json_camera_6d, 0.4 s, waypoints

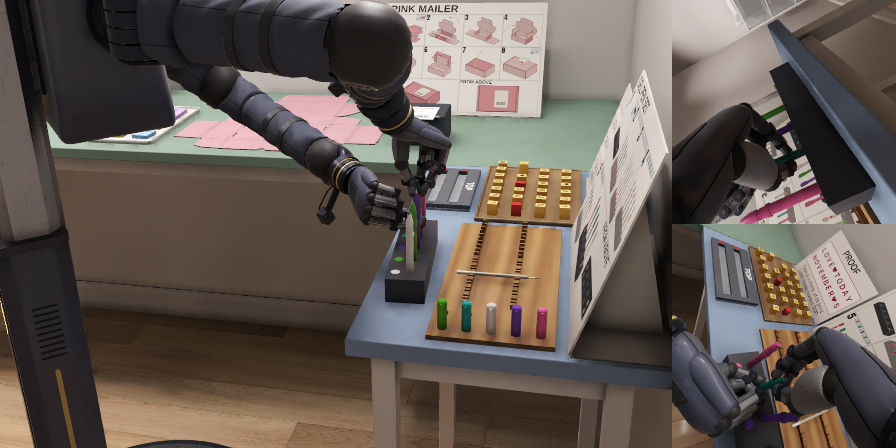R 131 -60 1359, 4 91 40, 79 -28 55, 1, tips 13 37 123, 23 53 125, 6 52 125, -10 43 56, -22 42 51. L 133 -3 1384, 94 30 -16, 28 -40 88, 0, tips 15 -36 124, 17 -56 125, 6 -45 63, -10 -43 56, -22 -42 51. Base. Camera 615, -5 -92 -39
{"right": {"position": [0.131, -0.060, 1.359], "rotation": [-0.611, -0.294, 0.735, 0.790, -0.278, 0.546], "gripper": 0.001, "thumb": [0.013, 0.037, 0.123], "index": [0.023, 0.053, 0.125], "middle": [0.006, 0.052, 0.125], "ring": [-0.010, 0.043, 0.056], "little": [-0.022, 0.042, 0.051]}, "left": {"position": [0.133, -0.003, 1.384], "rotation": [-0.201, 0.867, 0.456, 0.278, -0.396, 0.875], "gripper": 0.000, "thumb": [0.015, -0.036, 0.124], "index": [0.017, -0.056, 0.125], "middle": [0.006, -0.045, 0.063], "ring": [-0.010, -0.043, 0.056], "little": [-0.022, -0.042, 0.051]}, "base": [0.000, 0.000, 0.000]}

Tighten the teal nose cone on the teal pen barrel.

{"right": {"position": [0.132, -0.062, 1.360], "rotation": [0.185, -0.399, 0.898, 0.981, 0.028, -0.189], "gripper": 0.000, "thumb": [0.016, 0.046, 0.121], "index": [0.022, 0.048, 0.123], "middle": [0.006, 0.046, 0.122], "ring": [-0.010, 0.043, 0.055], "little": [-0.021, 0.042, 0.051]}, "left": {"position": [0.133, -0.004, 1.384], "rotation": [-0.201, 0.867, 0.455, 0.277, -0.395, 0.876], "gripper": 0.000, "thumb": [0.020, -0.057, 0.115], "index": [0.020, -0.038, 0.117], "middle": [0.006, -0.045, 0.063], "ring": [-0.010, -0.044, 0.056], "little": [-0.022, -0.042, 0.051]}, "base": [0.000, 0.000, 0.000]}
